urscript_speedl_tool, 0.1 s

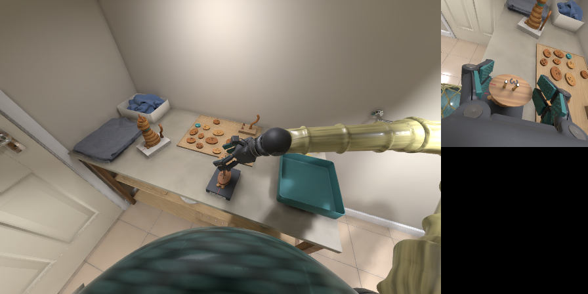R 12 469 388, -68 67 29, 39 0 92, 84. Base. Head 4 46. Camera 656, 0 72 69, 100 0 0

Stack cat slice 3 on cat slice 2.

speedl(in_tool([-0.122, -0.001, 0.115, 0.00, 0.00, 0.00]), a=5)
rq_move(85)
set_base([0.000, 0.000, 0.00])
set_head([0.00, 0.00])
